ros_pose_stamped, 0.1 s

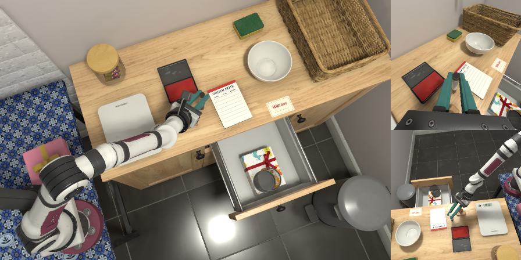R 525 232 924, 62 48 -62, 61 -79 0, 15. Camera 389 -82 1882, 8 22 -97, 94 -34 0
pose: {position: {x: 0.5248, y: 0.2315, z: 0.9236}, orientation: {x: -0.852, y: -0.288, z: -0.414, w: 0.140}}
gripper: {position: 0.0154}

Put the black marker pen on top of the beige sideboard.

pose: {position: {x: 0.5252, y: 0.2324, z: 0.9216}, orientation: {x: -0.851, y: -0.292, z: -0.414, w: 0.142}}
gripper: {position: 0.0004}
